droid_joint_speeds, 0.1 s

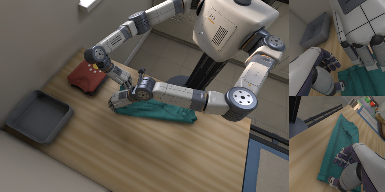R joints 75 11 -57 41 97 -106 -97, 616 -86 862, -3 3 -100, -63 78 4, 33, tips 15 23 124, 21 71 125, 4 71 125, -12 71 121, -27 73 109. L joints 91 20 -99 72 80 -45 22, 689 9 863, 3 -2 -100, -80 59 -4, 33, tips 15 -23 124, 21 -71 125, 4 -71 125, -12 -72 122, -28 -74 109. Torso joints 596. Base. Camera 805 302 1551, -31 -34 -89, -82 56 7

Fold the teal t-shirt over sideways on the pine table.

[-0.10, 0.05, -0.18, 0.06, 0.09, 0.17, -0.06, 0.66, 0.000, 0.000, 0.000, 0.000, 0.000, 0.000, 0.000, 0.000, 0.000, 0.000, 0.000, 0.000, 0.000, 0.000, 0.000, -0.14, -0.04, -0.05, -0.09, -0.08, 0.13, 0.00, 0.65, 0.000, 0.000, 0.000, 0.000, 0.000, 0.000, 0.000, 0.000, 0.000, 0.000, 0.000, 0.000, 0.000, 0.000, 0.000, 0.015, 0.000, 0.000, 0.00]
